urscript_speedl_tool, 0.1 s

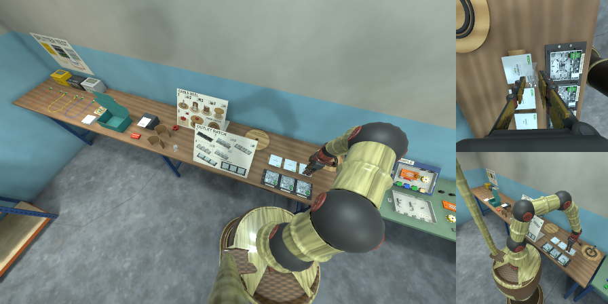R 529 942 402, 1 100 1, -37 2 -93, 30. Base. Camera 1883, 0 87 50, 100 0 0

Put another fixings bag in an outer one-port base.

speedl(in_tool([0.005, 0.230, 0.038, -0.01, 0.04, -0.03]), a=5)
rq_move(202)
set_base([0.000, 0.000, 0.00])
